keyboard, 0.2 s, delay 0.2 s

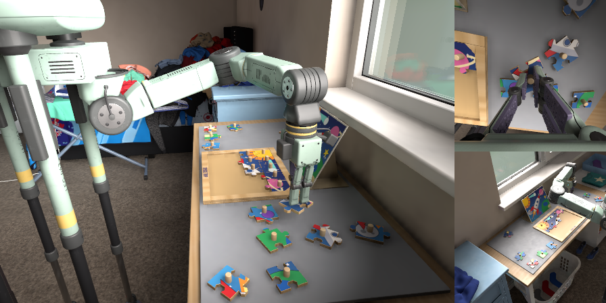R 148 367 577, 1 100 0, 28 -1 -96, 10. Base. Camera 452, -1 41 91, 100 3 0

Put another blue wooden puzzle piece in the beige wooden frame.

> a20 w53 e10 x3
